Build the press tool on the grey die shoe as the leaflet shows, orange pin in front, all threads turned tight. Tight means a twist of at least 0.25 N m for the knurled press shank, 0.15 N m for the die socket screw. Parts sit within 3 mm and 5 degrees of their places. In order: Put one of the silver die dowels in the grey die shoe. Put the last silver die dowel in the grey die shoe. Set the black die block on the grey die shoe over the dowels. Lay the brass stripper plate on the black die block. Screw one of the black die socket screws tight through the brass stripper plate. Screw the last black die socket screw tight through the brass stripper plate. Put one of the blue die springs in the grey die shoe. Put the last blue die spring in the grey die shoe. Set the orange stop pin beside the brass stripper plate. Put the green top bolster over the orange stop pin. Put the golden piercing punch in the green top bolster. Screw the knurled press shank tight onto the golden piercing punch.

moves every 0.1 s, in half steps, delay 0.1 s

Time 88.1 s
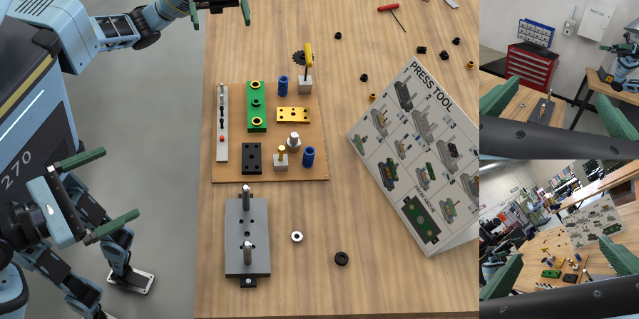C554 R445658361583510556550533420110e375718297 L481674477517507402402492483110e416722536

hold
hold
hold
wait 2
L499498498
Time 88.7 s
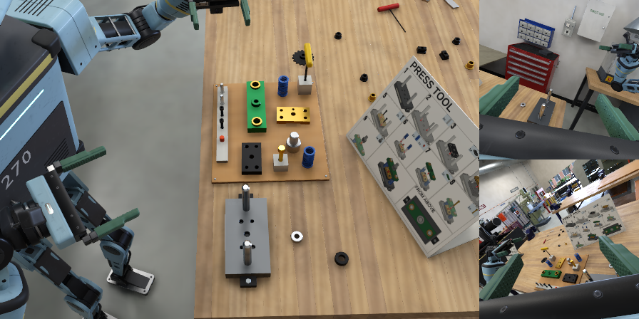C554 R445658361583510556550533420110e375718297 L481674477517507402402492483110e416722536

L499494492499502498500
L500488485497502497500
L500482478496504495500e508490503
L499478472495506493500e509484505
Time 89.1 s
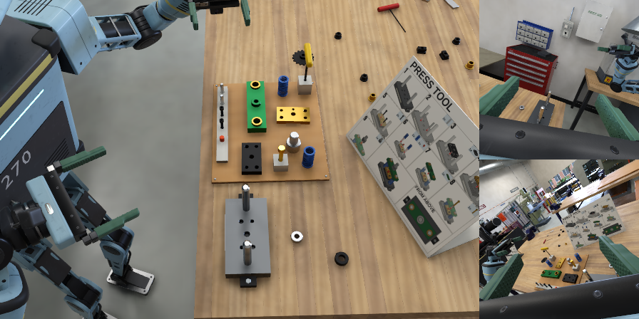C554 R445658361583510556550533420110e375718297 L481672475515505401401494484110e417722535

L496474465493506494500e512484504
L496470458491506495500e514482503
L495468455491508493500e517480504
L493462451491508493500e517476506
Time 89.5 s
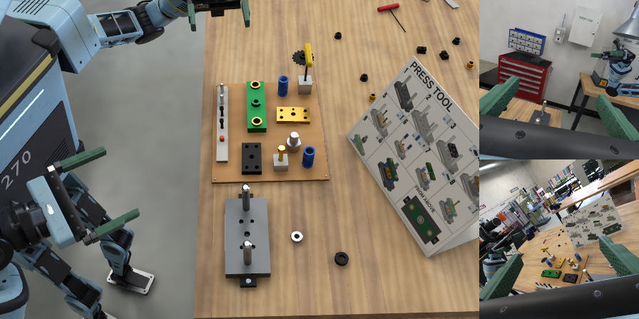C554 R445658361583510556550533420110e375718297 L481666467510500401401498490110e420718537

L493464447489506494500e517474506
L493462445487506494500e516470507
L493466445488506498500e516468507
L493468445489504500500e516466507
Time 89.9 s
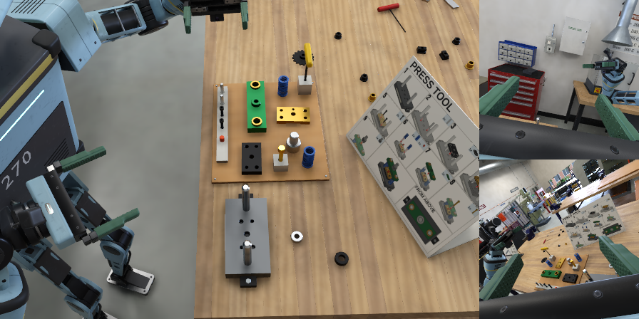C554 R444658361583510556550533420110e375718297 L479658455505491401400501495110e424712538

L494472444487502501500e514464507
L498476447488498503500e510462509
L501484450490494506500e508462510
L508492456490492508500e505458513
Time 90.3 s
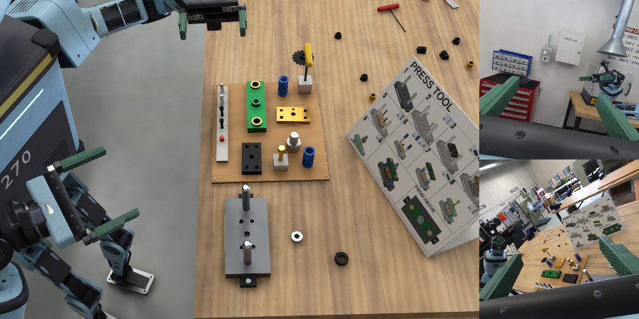C554 R445658361583510556550533420110e375718297 L478652442505483402400499496110e427703540

L515500462492488512500e502454514
L521506468494484513500e499454513
L529518475497480514500e495454515
L535530486499474518500e491456515
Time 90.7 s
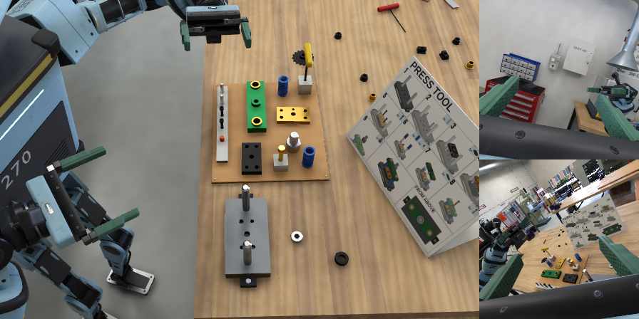C554 R444658361583510556550533420110e375718297 L482653434516479404402490486110e428694542

L542542498501468519500e485456517
L545550510506466519500e484456515
L548562524509464522500
L550568538511460521500
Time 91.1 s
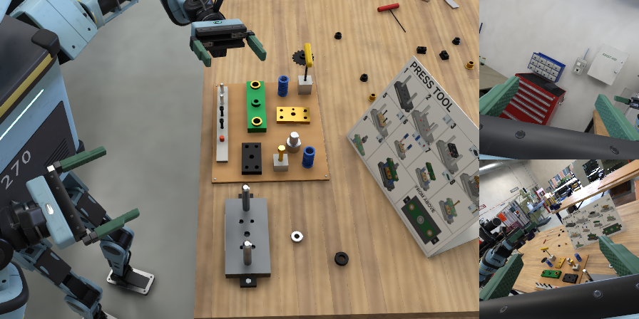C554 R445658361583510556550534420110e375718297 L492663434541486410410476463110e425684546

L548576554513456521500
L543584569516456524500
L535594581519454525500
L526594591521454524500e463472515
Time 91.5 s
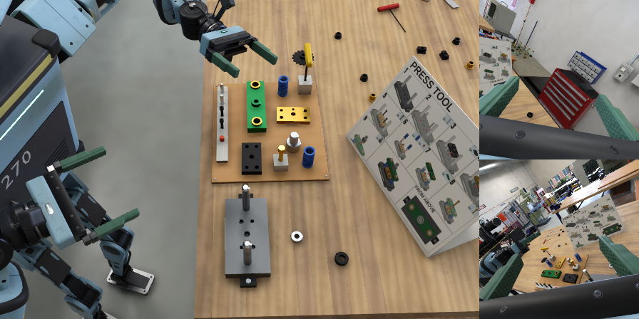C554 R445658361583510556550533420110e375718297 L502680447569504428433468433110e419676549

L518592598521456524500e465482514
L505590604521456526500e463484515
L494590606521458526500e462484513
L482592604521460526500e464488512
